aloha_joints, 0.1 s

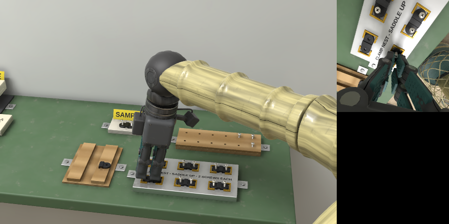R joints 102 27 77 94 -71 -76 -53, 754 24 846, -8 15 -99, -89 -45 1, 7. Torso joints 497. Camera -6 -358 1533, 77 34 -54, 41 -91 0
[1.780, 0.473, 1.343, 1.642, -1.248, -1.329, -0.930, 0.06, 0.497]

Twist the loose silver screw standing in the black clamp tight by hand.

[1.818, 0.479, 1.297, 1.677, -1.289, -1.243, -0.470, 0.06, 0.496]
